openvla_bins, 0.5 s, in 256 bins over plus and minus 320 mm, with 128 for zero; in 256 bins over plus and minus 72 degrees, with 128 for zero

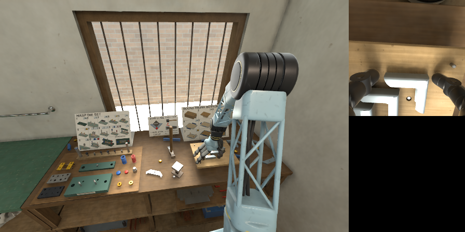R 252 282 922, 0 84 55, -99 8 -11, 88, tips 0 -59 177, 30 105 171, 0 53 178, -30 107 170. Base. Head -12 33. Camera 837, 0 -83 -55

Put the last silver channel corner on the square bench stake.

132 112 121 128 140 136 155 128 130 127 128 134 123 128 128 128 128 133 124 128 128 128 128 128
